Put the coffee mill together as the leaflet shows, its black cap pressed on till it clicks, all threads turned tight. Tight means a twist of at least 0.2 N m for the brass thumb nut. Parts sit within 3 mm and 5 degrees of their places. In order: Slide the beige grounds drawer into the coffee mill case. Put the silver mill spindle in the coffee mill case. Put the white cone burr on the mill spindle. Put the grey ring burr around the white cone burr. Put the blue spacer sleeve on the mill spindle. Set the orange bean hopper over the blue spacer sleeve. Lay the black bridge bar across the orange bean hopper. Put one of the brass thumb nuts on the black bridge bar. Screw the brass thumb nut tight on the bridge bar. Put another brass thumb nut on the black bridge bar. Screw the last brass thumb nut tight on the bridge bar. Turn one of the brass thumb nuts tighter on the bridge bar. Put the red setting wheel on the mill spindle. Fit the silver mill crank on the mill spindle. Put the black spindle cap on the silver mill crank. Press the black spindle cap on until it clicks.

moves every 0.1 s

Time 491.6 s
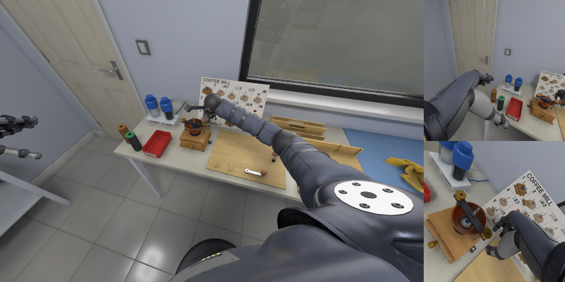C549 R495630396502600500484500599023t514520625i515573625m506543574r490540566l478539560e565594328 L383568313553565554550528418096t515512623i521394624m504394625r487393622l472396602e377595205 E476549

hold
hold
hold
hold
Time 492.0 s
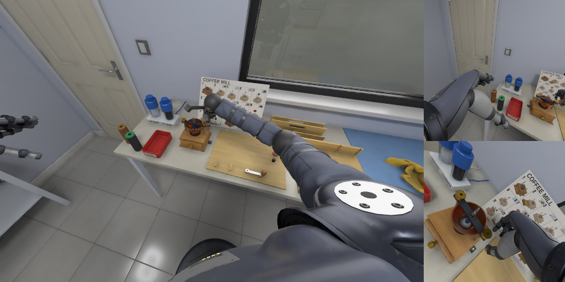C549 R495630396502600500484500599022t515521625i515573626m506543574r490540566l478539560e565594328 L383569313553565554550528418096t515512623i521394624m504394625r487393622l472396602e377595204 E476549

R491498498500493500500t500499500i500501500
R484497497500486500500
R488498497500484500500
R496499499500484500500i500499500
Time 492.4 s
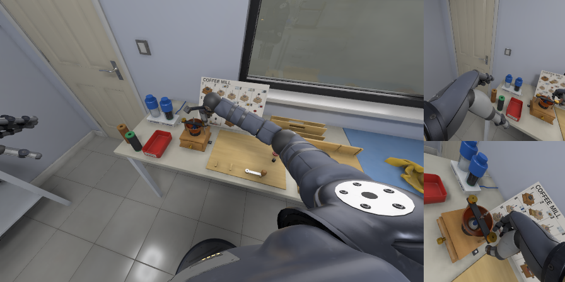C549 R490629395502600500466500594023t515521625i515574626m506543574r490540566l478539560e565593329 L383569313553565554550528418096t515512623i521394624m504394625r487393622l472396602e377595204 E476549

R501500500500484500500i500499500
R502500500499484500500
R501500500499484501500
R501499500500486501500
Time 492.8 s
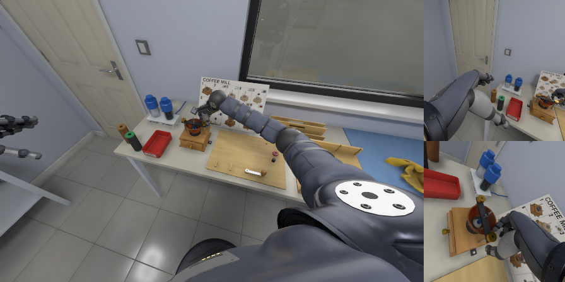C549 R491629396502600500444501583023t515521625i515573626m506543574r490540566l478539560e568592329 L383569313553565554550528418096t515512623i521394624m504394625r487393622l472396602e377595204 E476549

R501500500500491500500
R500500500
hold
hold
R499500499
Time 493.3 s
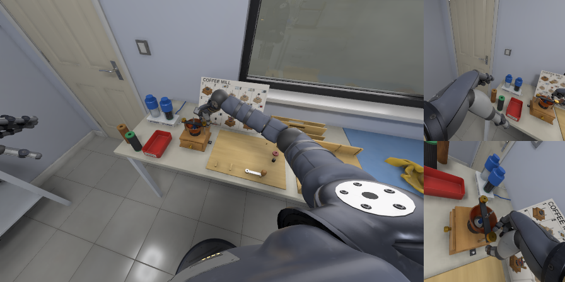C549 R491629396502600500440501580023t515521625i515573626m506543574r490540566l478539560e568591329 L383569313553565554550528418096t515512623i521394624m504394625r487393622l472396602e377595205 E476549

R498500498t500506500i500495500
Ri500494500
Rt500506500i500494500
Rt500506500i500494500
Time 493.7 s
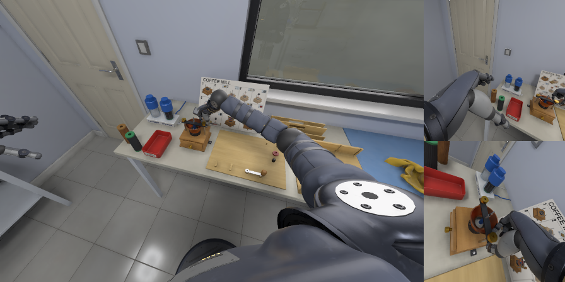C549 R490629395502600500440501580014t515527625i515569626m506543574r490540566l478539560e568592329 L383569313553565554550528418096t515512623i521394624m504394625r487393622l472396602e377595205 E476549

Rt500505500i500498500
Rt500505499
Rt500501499i500496499
Rt501514496i502483495m500500498r500500499l501500499
Rt503526490i505470489m500500497r500500497l501500497
Rt504535484i507462482m500500497
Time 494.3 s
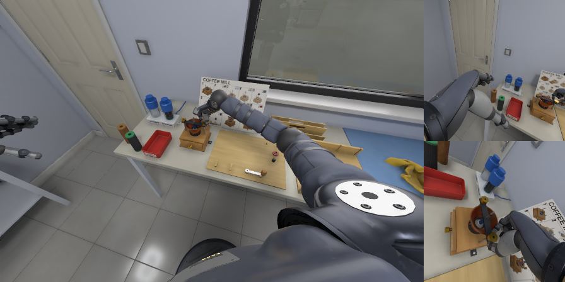C549 R490629395502600500440501580008t515531624i519564626m506544573r490540565l479539559e568592329 L383569313553565554550528418096t515512623i521394624m504394625r487393622l472396602e377595204 E476549

Rt503532486i502468485m500500497r500500497
Rt503530486m500500497r500500497l501500497
Rt502525488i502478488m500500497
Ri504478488m500500497r500500497
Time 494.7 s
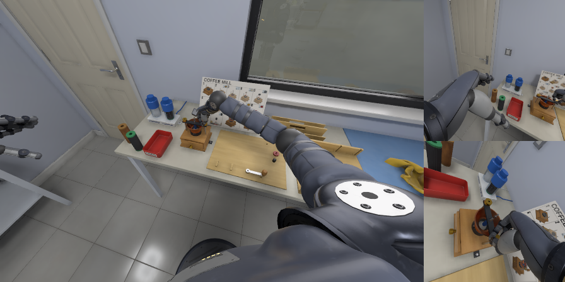C549 R489630394502600500439501579000t518545620i517552622m506544569r490540561l479539555e569592329 L384569313553565554550528418096t515512623i521394624m504394625r487393622l472396602e378595205 E476549

Rt497492505i498507504m500500505r500500505l500500504
R510498507t496494504i499505503 L503499502
Rt496496504i499503503 L502499501
R509500507501502499500t496501502i499500502
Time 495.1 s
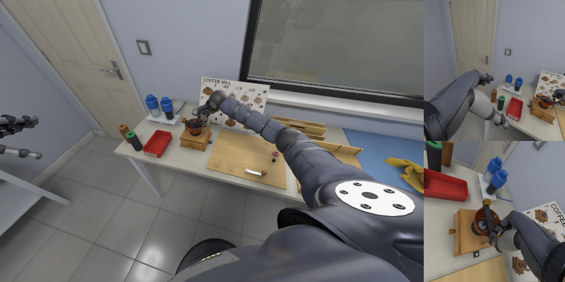C549 R489629394501600500439501579000t518541624i517554624m506543574r491540565l479539559e568592329 L383569313553565554550528418096t515512623i521394624m504394625r487393622l472396602e378595205 E476549

R509500507501509499500i499499501l500500501
R509501506501516499500t497504499i500496500 L503500502
R509501507501519499500t499519492i502483493m500500498r500500498l500500499
R509501507501519499500t501532484i505471484m500500497r500500497l500500497
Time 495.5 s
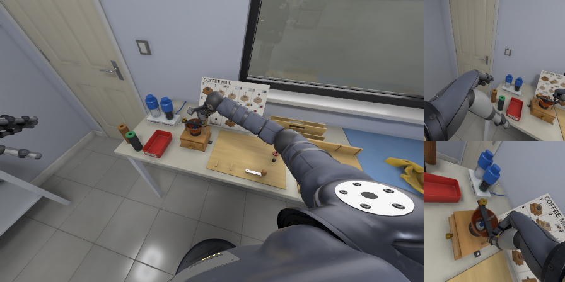C549 R488629394501600500454501589000t518543625i517552626m506544574r491540566l479539560e566593329 L383569313553565554550528418096t515512623i521394624m504394625r487393622l472396602e378595205 E476549

R510501506501513499500t503537480i507466479m500500497
Rt501533481m500500497r500500497l501500497
Ri507468480m500500497r500500497
Rt497530482m500500497l501501498
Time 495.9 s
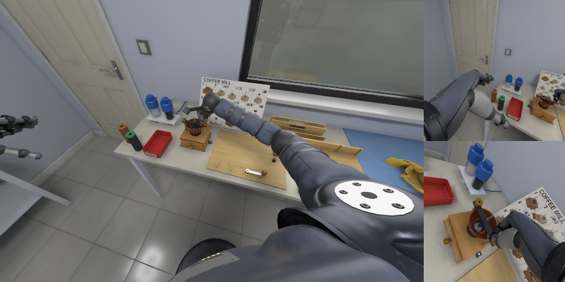C549 R488629394501600500463500593000t524549623i517550625m506544570r491540562l479539556e565594329 L383569313553565554550528418096t515512623i521394624m504394625r487393622l472396602e378595205 E476549

Rm500500497r499500497l500500498
Rm500500497l500500498
Rm500500497r500501497l500500498
R503500500500500500500m500500497r500501498l500501498
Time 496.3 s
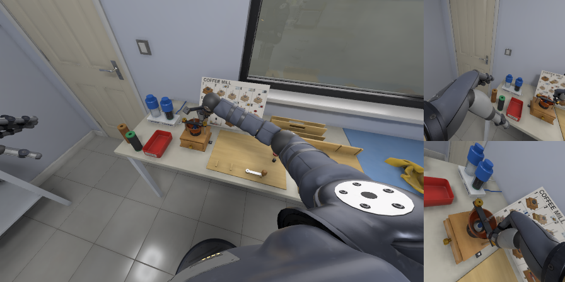C549 R488629394501600500463500593000t526550622i517550625m506544565r490540558l479540553e565594329 L383569313553565554550528418096t515512623i521394624m504394625r487393622l472396602e378595205 E476549

Rr500501498l500501498
Rt495526483i506470481m500501498r499501499
R504500501r500501499l500501499
R503500501t496525483i505471482r500501499l500501499
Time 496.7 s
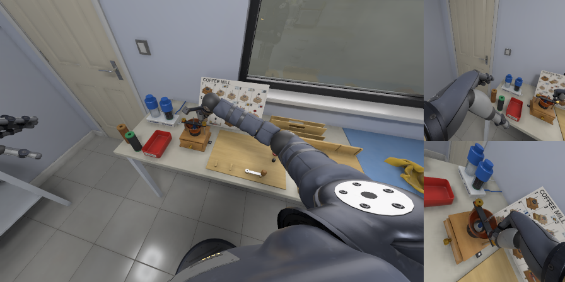C549 R487629394500600500463500593000t528554620i517548624m506545563r490541557l478541551e564594328 L383569313553565554550528418096t515512623i521394624m504394625r487393622l472396602e377595204 E476549

R501499499500500500500t495520486i504474484m500501499r500501499 L501499499 B500500500
R501499499t493512491i501483491m500501497r500501498l500501498
Rt492504497i500492498r500501498
Rt491496500i496501501r500501498l500501498
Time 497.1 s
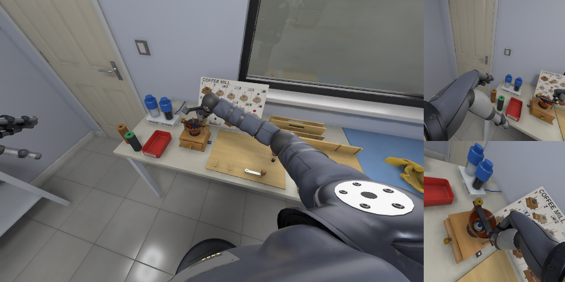C549 R486629394500600500463500593000t528552619i517546624m506546560r490543555l478542550e563594329 L383568313553565554550528418096t515512623i521394624m504394625r487393622l472396602e377595205 E476549

Rt490492502i495506502r499501499l500501500
Rt492494501m500499503r499500502l501499502 L500500500
Rt498496501m500499505r500500503l501498503
Rt498492501i496508502m500499505r500499503l501498503
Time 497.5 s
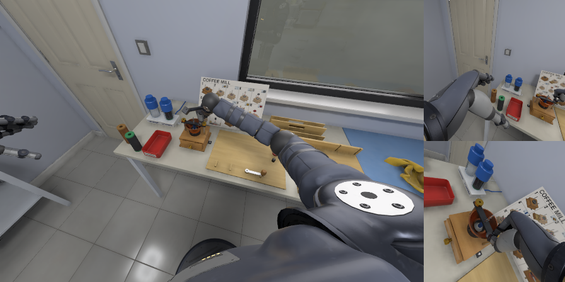C549 R486629394500600500463500593000t528547619i517547624m506545564r490543556l478541551e563594329 L383569313553565554550528418096t515512623i521394624m504394625r487393622l472396602e377595204 E476549

Rt496481502i494519503m500500506r500497504l501499503
Rt492471502i493528504m500500506r500499505l501498506
Rt492475501i494526502m500500506r500499508l500499504
Rt494485501i497521499m500500505
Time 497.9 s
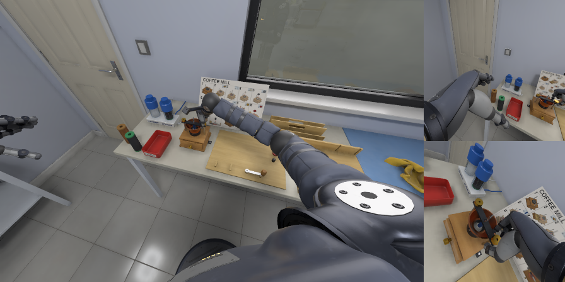C549 R487629394500600500463500593024t520520622i513573629m506545571r490541563l479539557e563594328 L383569313553565554550528418096t515512623i521394624m504394625r487393622l472396602e377595204 E476549

Rt496494501i498509499m500499504l500500502
Ri498503499l501499502
Rt498500501i499499500l501499502
Rt498501501l500500502
hold
